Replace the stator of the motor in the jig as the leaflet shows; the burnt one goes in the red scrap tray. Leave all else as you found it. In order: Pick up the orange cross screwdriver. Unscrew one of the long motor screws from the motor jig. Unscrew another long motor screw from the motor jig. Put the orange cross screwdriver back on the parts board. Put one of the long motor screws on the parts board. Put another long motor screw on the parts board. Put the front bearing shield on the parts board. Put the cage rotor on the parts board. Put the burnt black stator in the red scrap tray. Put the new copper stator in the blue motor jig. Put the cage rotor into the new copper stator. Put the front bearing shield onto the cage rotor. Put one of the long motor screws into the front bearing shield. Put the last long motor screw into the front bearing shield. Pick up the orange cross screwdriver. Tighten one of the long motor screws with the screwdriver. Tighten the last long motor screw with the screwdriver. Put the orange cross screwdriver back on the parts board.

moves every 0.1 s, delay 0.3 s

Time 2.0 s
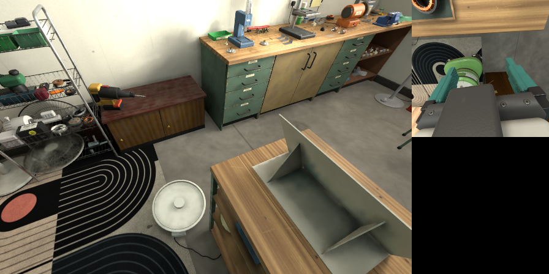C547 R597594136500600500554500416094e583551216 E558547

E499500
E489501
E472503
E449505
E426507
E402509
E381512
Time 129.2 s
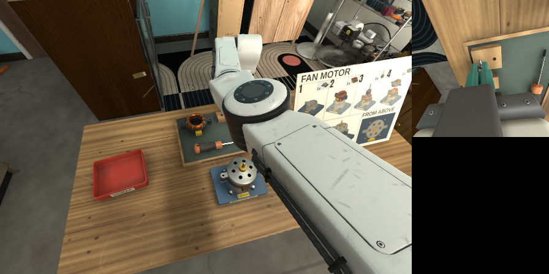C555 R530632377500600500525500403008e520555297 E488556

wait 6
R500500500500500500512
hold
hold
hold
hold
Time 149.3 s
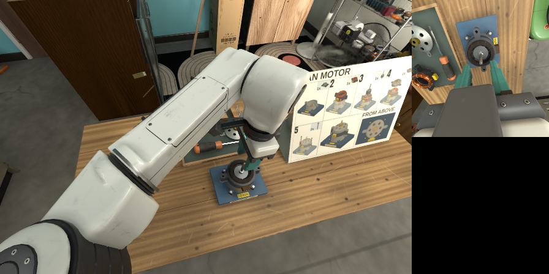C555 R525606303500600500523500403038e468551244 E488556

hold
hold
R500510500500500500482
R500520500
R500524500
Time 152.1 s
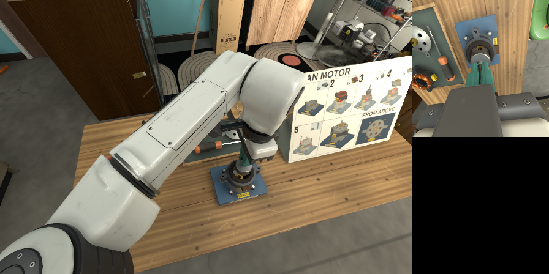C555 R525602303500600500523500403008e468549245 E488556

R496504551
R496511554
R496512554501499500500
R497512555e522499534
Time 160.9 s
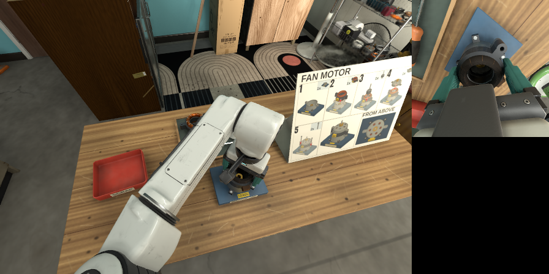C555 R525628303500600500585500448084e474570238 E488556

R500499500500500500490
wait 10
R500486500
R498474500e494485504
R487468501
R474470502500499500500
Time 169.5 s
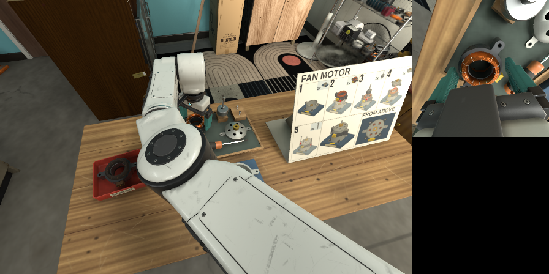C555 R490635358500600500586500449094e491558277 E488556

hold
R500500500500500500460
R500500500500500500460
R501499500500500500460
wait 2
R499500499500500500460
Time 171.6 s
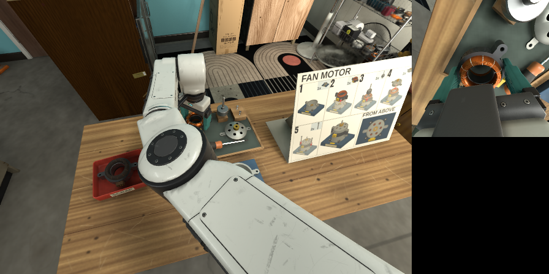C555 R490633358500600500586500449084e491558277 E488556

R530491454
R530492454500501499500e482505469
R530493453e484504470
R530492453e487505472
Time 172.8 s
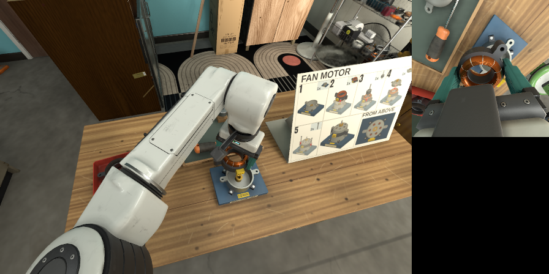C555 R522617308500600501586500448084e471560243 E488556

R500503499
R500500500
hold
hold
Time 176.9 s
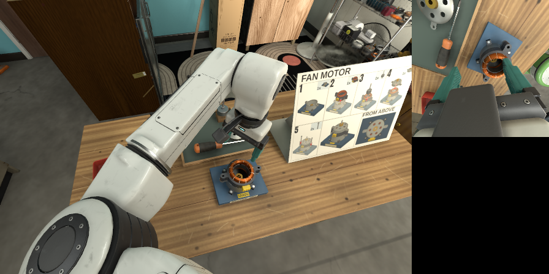C555 R523610317501600499575499434079e473555252 E488556

R492494555501518501500e524485537
R491494556501518500500e527484537
R491494556501519500500e532485538
R492497551501517501500
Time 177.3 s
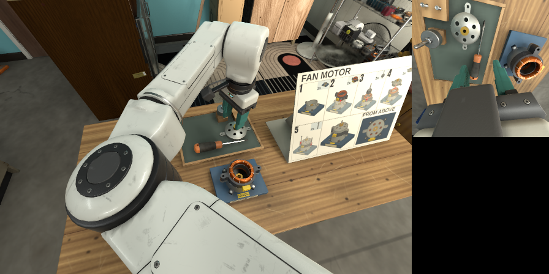C555 R519607343500600499552499415039e483548272 E488556

R494505538501513501500
R495512524501508501500
R497513511
R499509503501501500500
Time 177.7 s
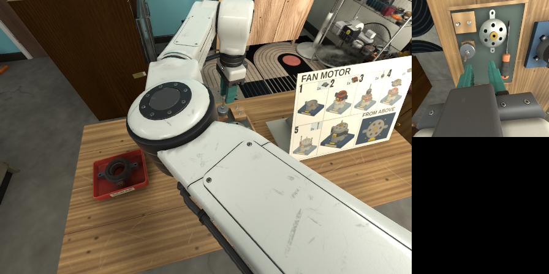C555 R516606363501600499532499405030e494544284 E488556

R499505500
hold
R500500500
hold
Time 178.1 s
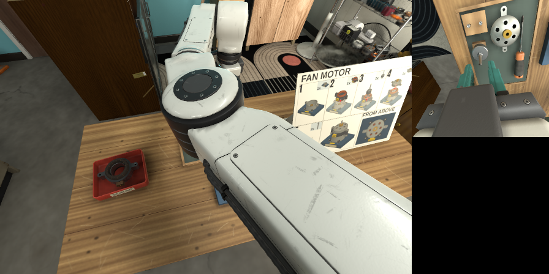C555 R515610370500600500525499403030e500545289 E488556

R500500499500500500490
R500507500
R500517500
R500523500
R500523499
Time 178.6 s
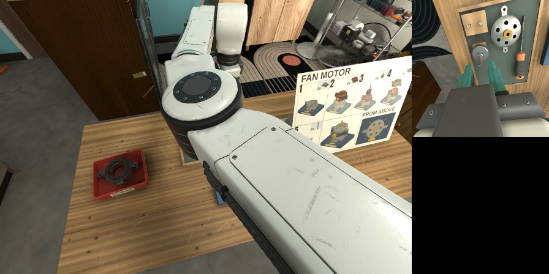C555 R515611370500600500525500403030e500546289 E488556

R500518500
R500512500
R501506500
hold
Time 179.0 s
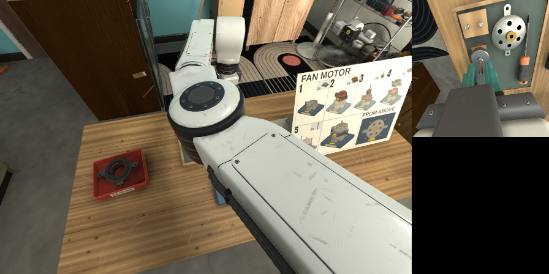C555 R515619369500600500525499403020e501550289 E488556

hold
R499499500500500500480
hold
hold
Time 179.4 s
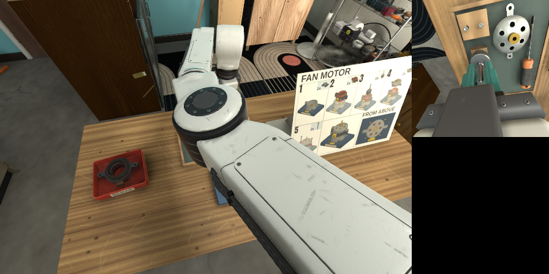C555 R515622370500600500525500403020e502551289 E488556

hold
hold
hold
hold
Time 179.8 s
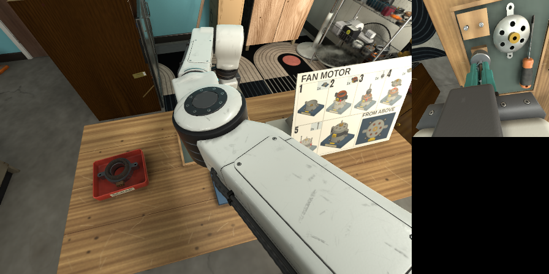C555 R515622370500600500525500403008e502551289 E488556

hold
R501489499
R501477499
R500464496e487480496
R502460489
R504468473
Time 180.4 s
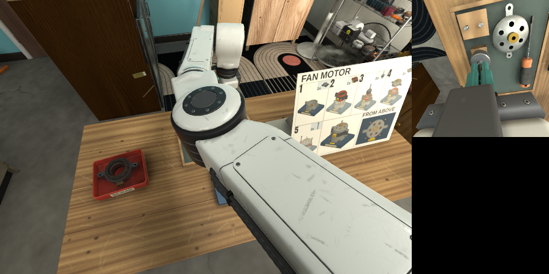C555 R515620369500600500525500403008e502551289 E488556

R507479457500500500500
R507487449
R508488447e468500465
R508490447e472500466
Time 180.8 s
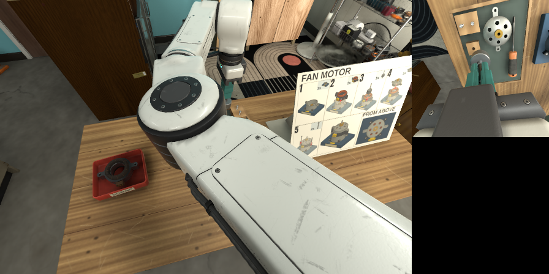C555 R516606362500600500525500403008e494544285 E488556

R508489447499501500500e475500467
R509489447e478500468
R508488447e480499468
R508489448e482500468
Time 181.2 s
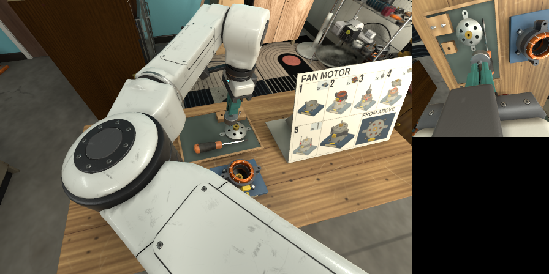C555 R519602340500600501525501403008e480545270 E488556

R508490448e484502468
R508494449e486503469
R507500454e489504472
R505511470
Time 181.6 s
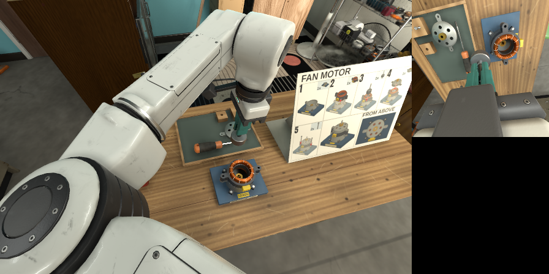C555 R523597319499600500524501403008e472545256 E488556

R503519487
R501518497
R501511500
R500504500
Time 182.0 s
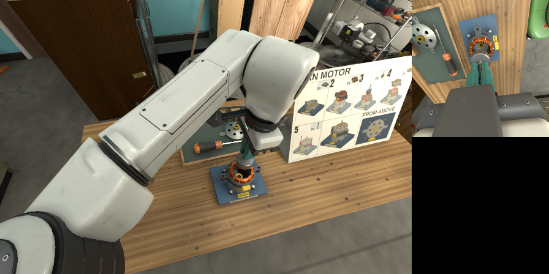C555 R525599303500600500524500403008e467547245 E488556

hold
R500499500
hold
hold
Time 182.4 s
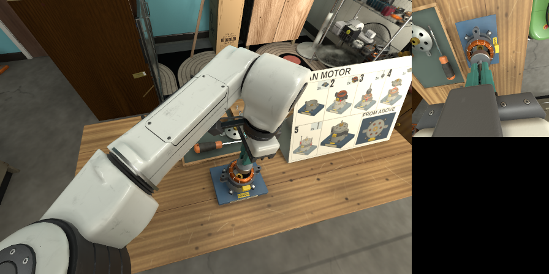C555 R525604303500600500524500403008e468550244 E488556

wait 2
R500501500
R500503500
R500505499
R500505499
R500505500
R500504500
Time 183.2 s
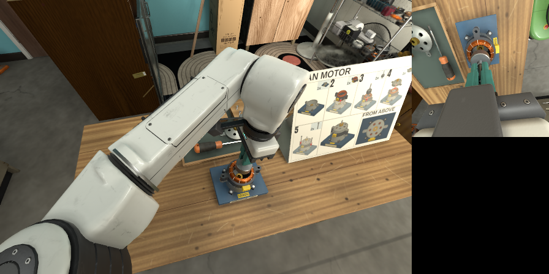C555 R525605303500600500524500403008e468551244 E488556

R500504500
R500505500
R501505500
R501504500
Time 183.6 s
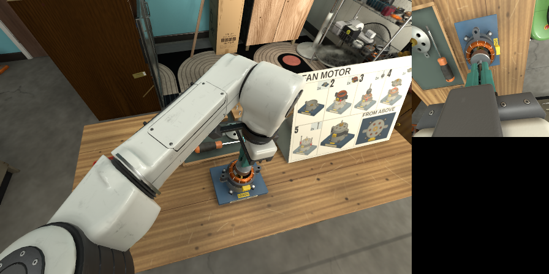C555 R525608303500600500524500403008e468553243 E488556

R500504500
R500505500
R500505499
R500505499
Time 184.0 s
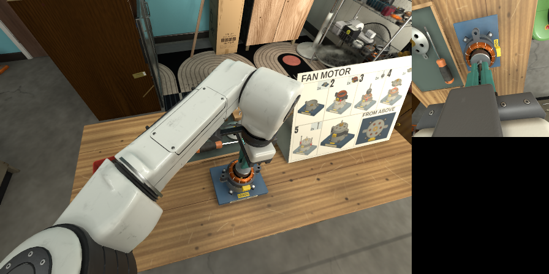C555 R525610303500600500524500403008e469554243 E488556

R500505500
R500504500
R500504500
R500504500
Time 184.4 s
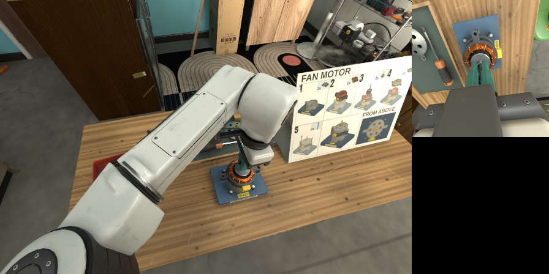C555 R525613303500600500524500403008e469556243 E488556

R500505500
R500505500
R500505499
R501504500
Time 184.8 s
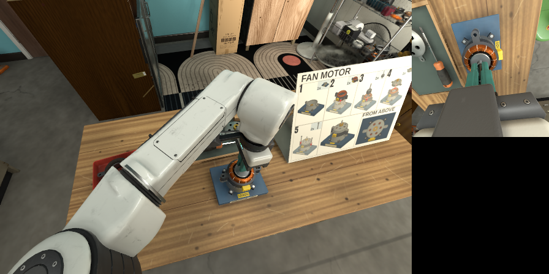C555 R525615303500600500524500403008e469557242 E488556

R501504500
R500504500
hold
hold
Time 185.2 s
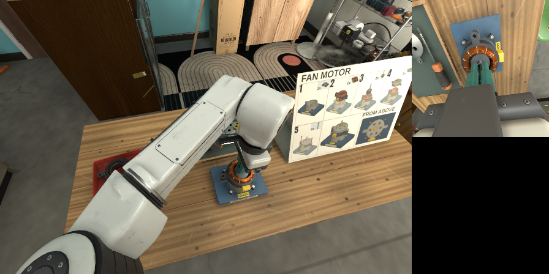C555 R525618303500600500524500403008e470558242 E488556

R500499500
hold
hold
hold
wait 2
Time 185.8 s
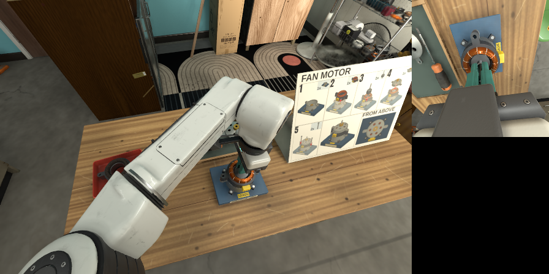C555 R525618303500600500524500403008e470558242 E488556

R500500500500501500514
hold
hold
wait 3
R500491499
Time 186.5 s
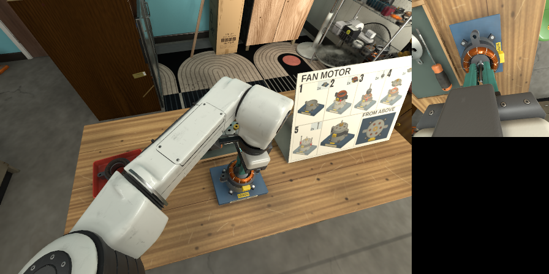C555 R525618303500600500523500403022e470558242 E488556

R500477499
R500465503500500500522
R501459509
R502470522
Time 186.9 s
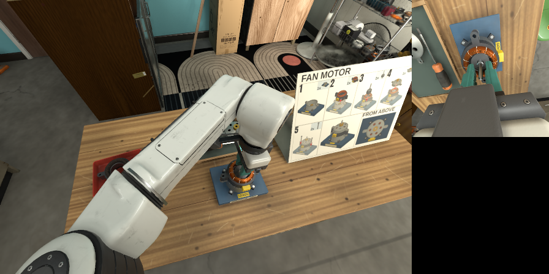C555 R525616303500600500523500403022e469558242 E488556

R502494537500499500500
R503512548e516500535
R503518552e519502536
R503518552e522504536
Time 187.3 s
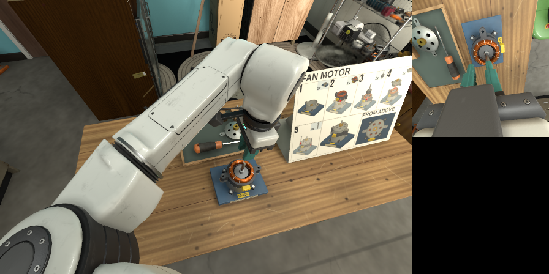C555 R526603309500600500523500403024e469551247 E488556

R503519552501499500500e524505535
R503519552e526505534
R503518552e528503534
R503519544e526502529
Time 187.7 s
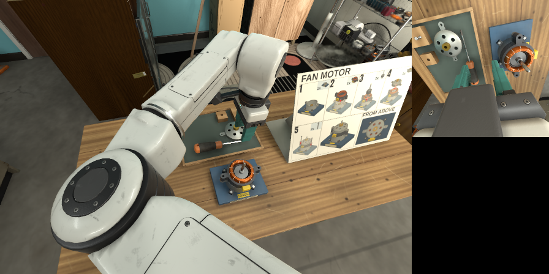C555 R527611333500600499524499403044e479552266 E488556

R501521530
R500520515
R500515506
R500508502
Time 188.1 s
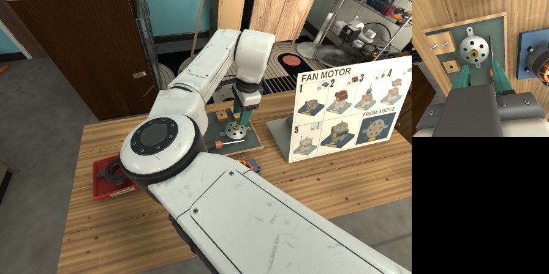C555 R528617350500600499525499403044e488552276 E488556

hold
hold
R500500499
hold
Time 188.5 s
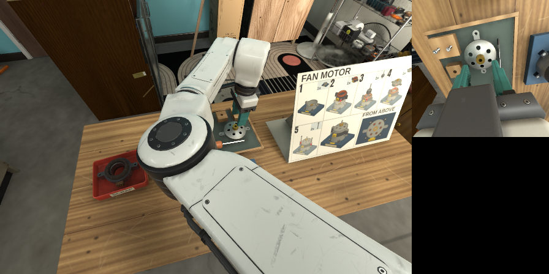C555 R528623353500600500525500403044e492555279 E488556

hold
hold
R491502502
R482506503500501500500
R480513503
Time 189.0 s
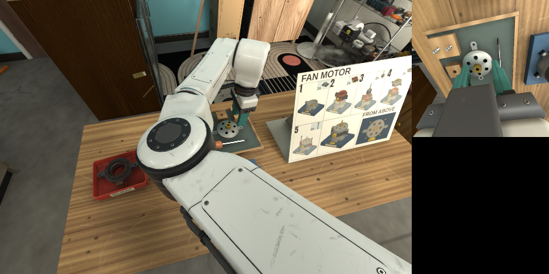C555 R528623352500600500525500403044e491555279 E488556

R486519502
R493522501
R498521500
R500516500
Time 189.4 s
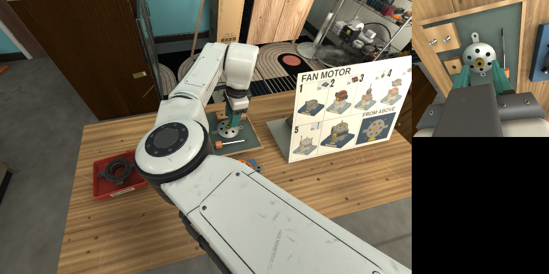C555 R521627353500600500524500403044e491556278 E488556

R501510500
R500504500
hold
R500500500
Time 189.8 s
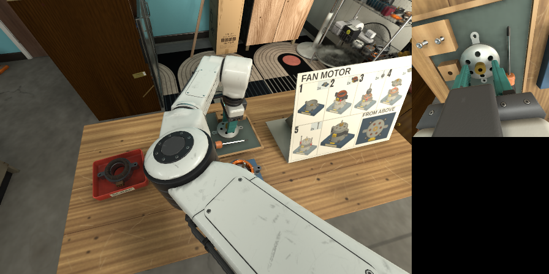C555 R520635354500600500524500403044e493561277 E488556

R500500500500500500460
R500500500500500500460
R500499500500500500460
hold
R500499500500500500464
hold
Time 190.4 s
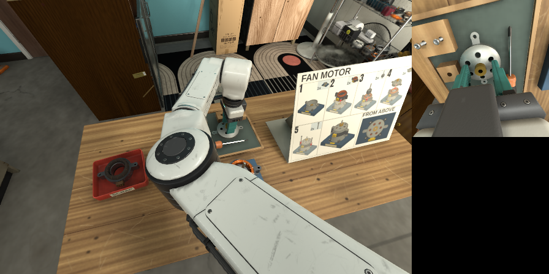C555 R520636354500600500524500403041e493561277 E488556

hold
hold
hold
hold
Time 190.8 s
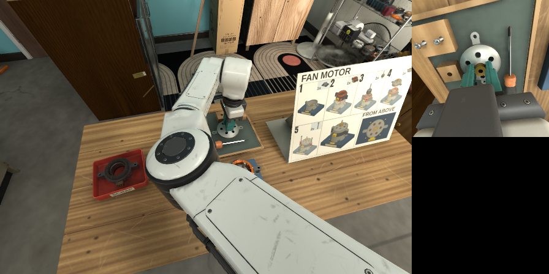C555 R520635354500600500524500403021e493561277 E488556

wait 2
R500485500
R501469499e492484500
R500455495e487477498
R501452488e483476493
R502457473e477481483
R504466460
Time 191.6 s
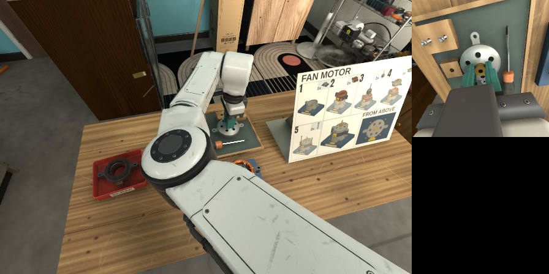C555 R521627353500600500524500403021e490556277 E488556

R504472453
R505474451
R505474451e479492471
R505473451e480490471
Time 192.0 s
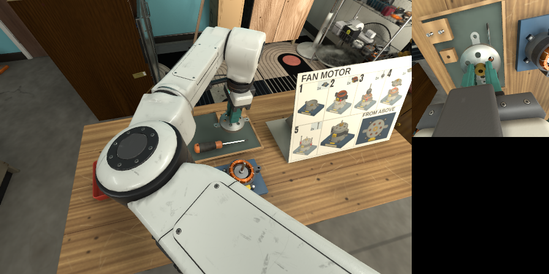C555 R521611341500600501524501403021e480550267 E488556

R504473451e482491471
R504476452e485493472
R504487455e488498473
R504500461e491504475
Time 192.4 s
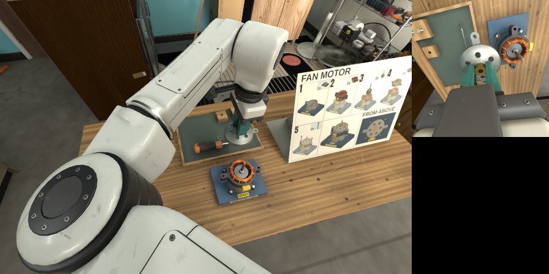C555 R523601323500600501524501403021e473547258 E488556

R503515476e496511483
R502524491e500514491
R501522499
R500513500
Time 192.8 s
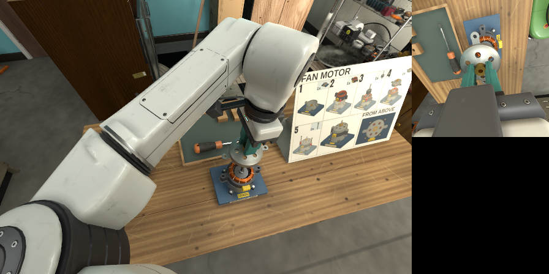C555 R525596305500600501524501403021e468547246 E488556

R500505500
hold
hold
R500500500
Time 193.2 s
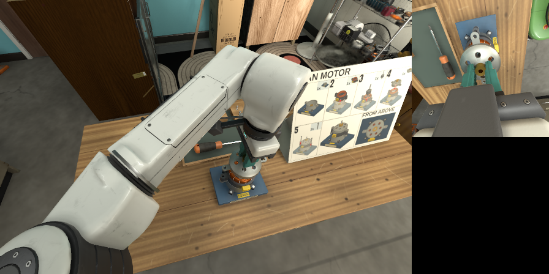C555 R525605303500600500524500403021e468552244 E488556

R500502500
R500504500
R500505500
R500505500
R500505500
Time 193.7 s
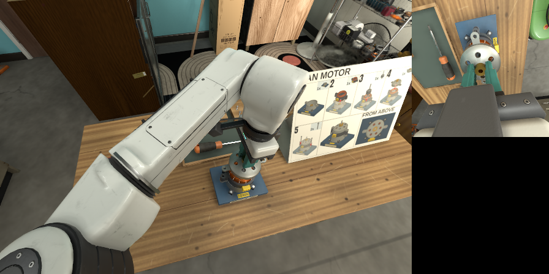C555 R525605303500600500524500403021e468552243 E488556

R500505500
R500506500
R500506500
R500505500
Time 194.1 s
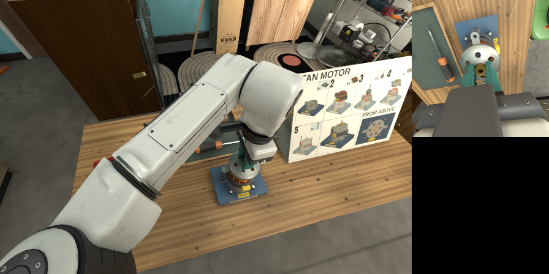C555 R525608303500600500524500403021e468554243 E488556

R500505500
R500505500
R500505500
R500505499
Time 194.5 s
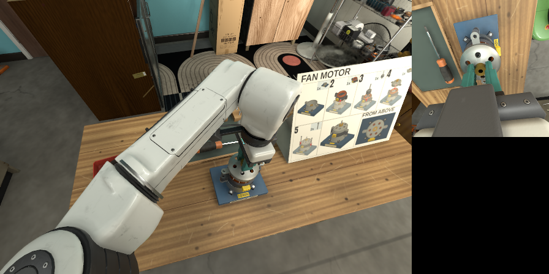C555 R525610303500600500524500403021e469555243 E488556

R500506499
R501506500
R500505500
R500505500
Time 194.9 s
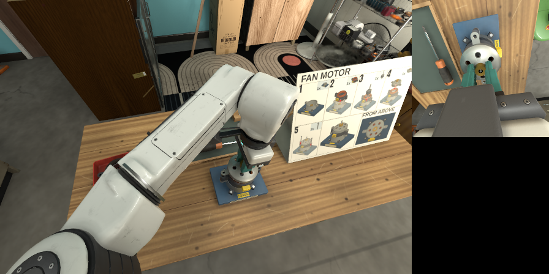C555 R525612303500600500524500403021e469556242 E488556

R500505500
R500505500
R500505500
R500505500
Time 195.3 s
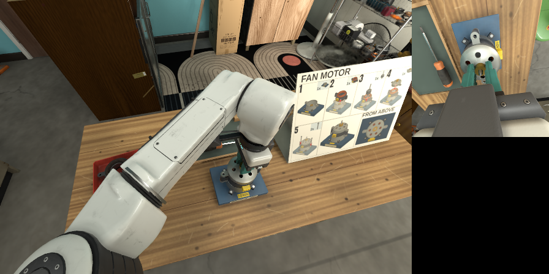C555 R525615303500600500524500403021e469558242 E488556

R500503500
hold
R500499500
hold
